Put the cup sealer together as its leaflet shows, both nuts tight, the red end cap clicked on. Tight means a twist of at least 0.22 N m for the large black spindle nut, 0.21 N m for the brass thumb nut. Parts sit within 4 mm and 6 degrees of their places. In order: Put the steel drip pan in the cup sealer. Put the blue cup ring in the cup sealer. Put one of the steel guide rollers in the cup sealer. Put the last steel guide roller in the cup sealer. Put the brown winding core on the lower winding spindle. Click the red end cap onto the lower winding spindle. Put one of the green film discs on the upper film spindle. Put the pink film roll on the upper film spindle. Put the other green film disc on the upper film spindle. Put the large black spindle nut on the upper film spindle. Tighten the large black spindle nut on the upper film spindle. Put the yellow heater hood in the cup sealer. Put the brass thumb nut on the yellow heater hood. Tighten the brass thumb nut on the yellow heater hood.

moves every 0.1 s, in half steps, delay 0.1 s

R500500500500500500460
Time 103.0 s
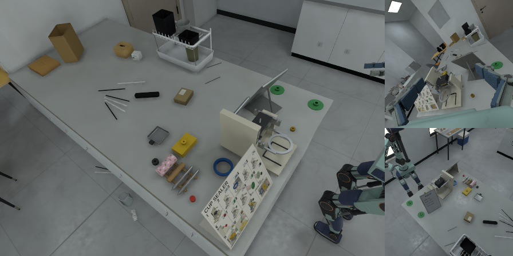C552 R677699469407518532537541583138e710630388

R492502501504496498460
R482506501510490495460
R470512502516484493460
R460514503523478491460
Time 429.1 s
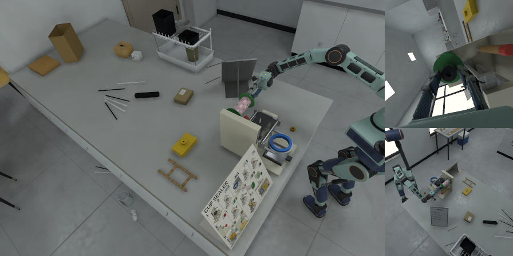C552 R549747489436502423509599495051e655698500

R500498500552496563500
R500500500561496576500
R502500500563498578500
R502500500565498576500
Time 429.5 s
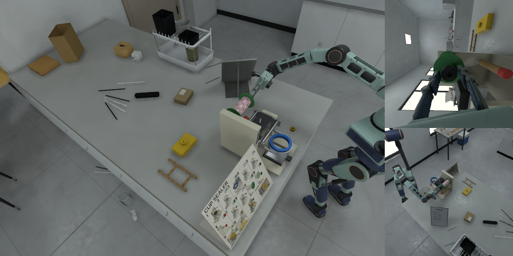C552 R549746489436502423470592527051e656699501

R500500500565498578500
R500500500563498578500
R500502500565498578500
R500500500567498578500e500502504
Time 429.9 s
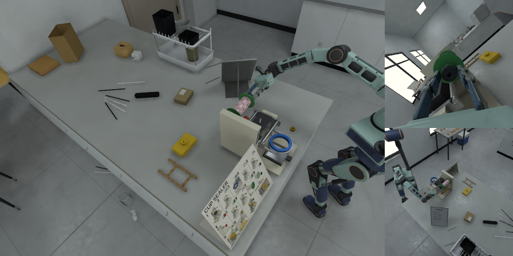C552 R549746489436502423430538560051e658700503

R500500500565496576500
R500500500565496578500
R500500502563498578500
R500500500565498578500
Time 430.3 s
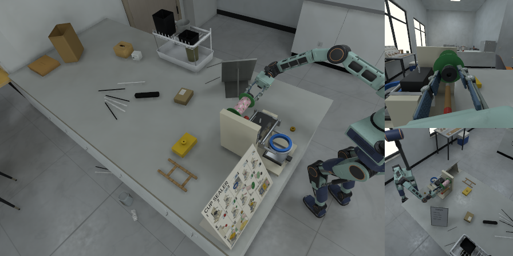C552 R549747489436502423428462559051e659700504

R500500500565498576500
R500500500565498576500
R502500500565496576500
R500500500565496578500
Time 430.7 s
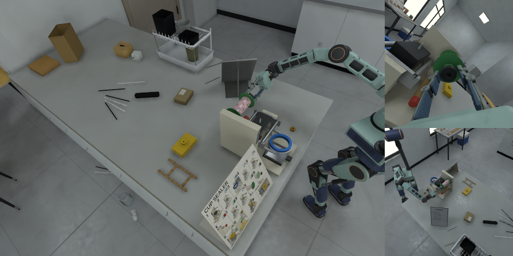C552 R549746489436502424468408524051e661702506

R500500502563498578500
R500500500563498576500
R500500498565498576500
R500500500565496576500
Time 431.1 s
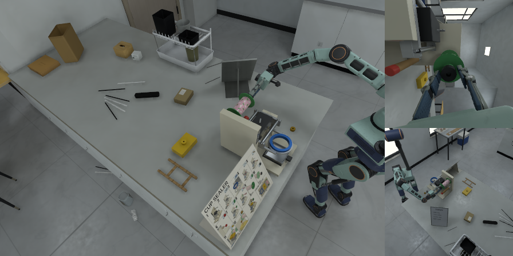C552 R549746489436502423526406476051e664704508

R500500502565496578500e508510504
R500500502565498578500
R500500500560498572500
R500500500537498544500
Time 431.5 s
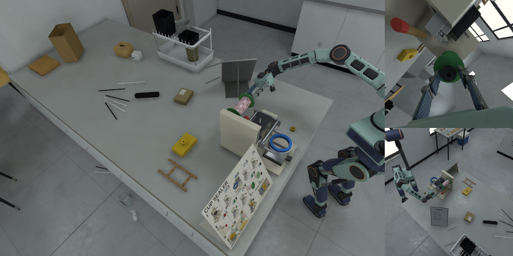C552 R549746489436502423569457441051e666706510

R500500500513500515500
hold
R500500500500500500475
hold
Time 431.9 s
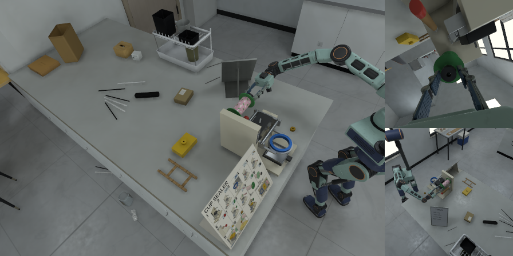C552 R549746489436502423575483437051e667707510

hold
hold
hold
hold
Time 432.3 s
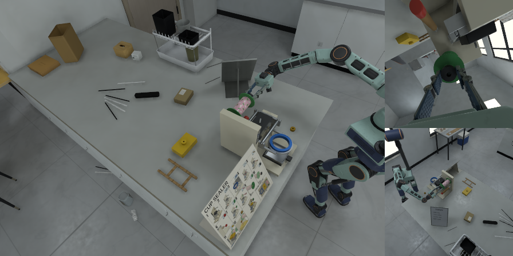C552 R549746489436502423575483437041e666707510

R500500500494500494500
R500500500472502466500
R500500500448502439500
R500500500437504424500
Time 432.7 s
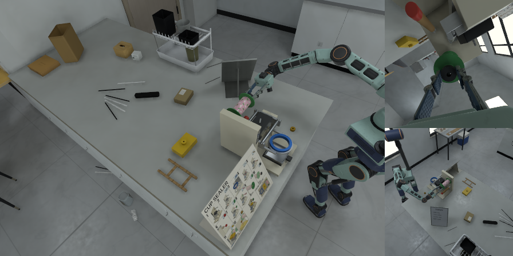C552 R549746489436502423573469439040e666707510

R500500500435504422500
R500500498435504422500
R500500498435504420500
R500500498437504420500
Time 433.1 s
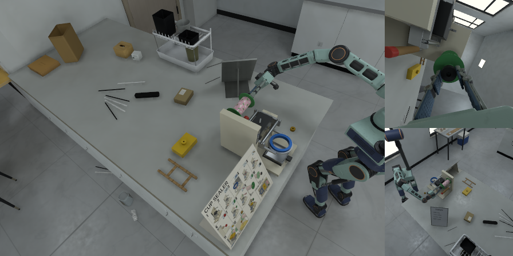C552 R549746489437501423536412469040e663705508

R500500498437504420500
R500500498437504422500
R500500498435502422500
R500500498435502422500
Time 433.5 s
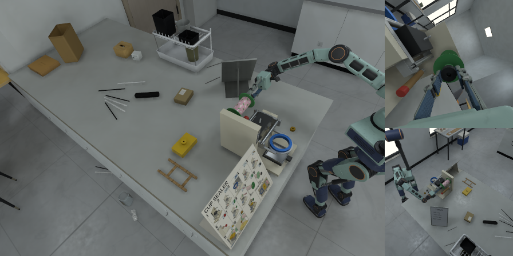C552 R549746489436502423477404517040e662702506

R500500498435502422500
R500500498435504422500
R500500498435504424500
R500500498433504424500
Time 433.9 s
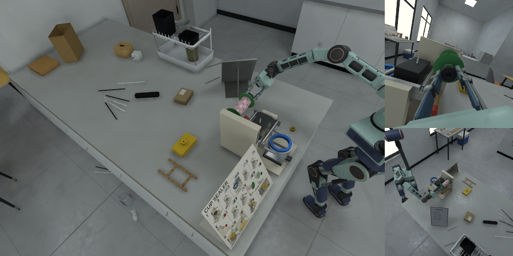C552 R549746489437503423435443551040e659701504

R500500498433504422500
R500500498435504422500e491490489
R500500498437506422500
R502500498435506422500
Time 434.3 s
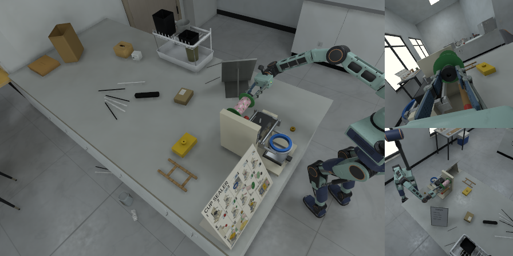C552 R549746489437502422426527561040e657700503

R502500498435506422500
R502500498442504430500
R502500498450504439500
R502500498457502445500
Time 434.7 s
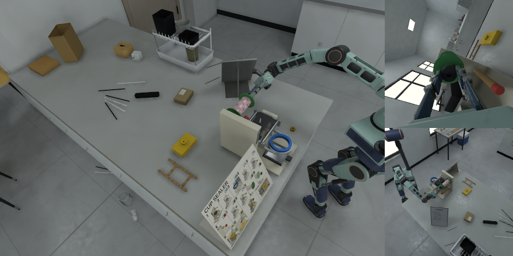C552 R549746489436501423454580539040e656699501

R502500498463500454500
R502500498476500470500
hold
hold
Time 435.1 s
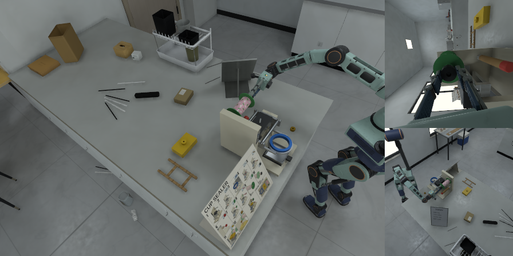C552 R549747488437501423487598512041e655699501

hold
hold
R500500500498502496519
hold
hold
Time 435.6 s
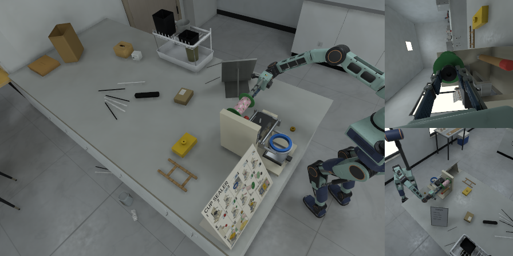C552 R549747488436502423489599511044e655699501

R500500502
hold
hold
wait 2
R517500519
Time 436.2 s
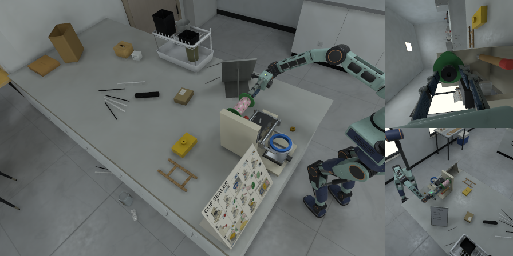C552 R549747488436502423490599511060e655698501

R532498538502500500496
R537494552510500501500
R529494552520502501500
R515492541528502502500
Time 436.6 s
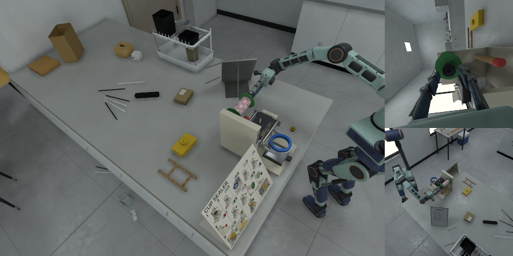C552 R554746496435505424490598514056e659697503

R504490530532504502500
R496488528536504502500
R498490528536504500500
R496490530536504500500
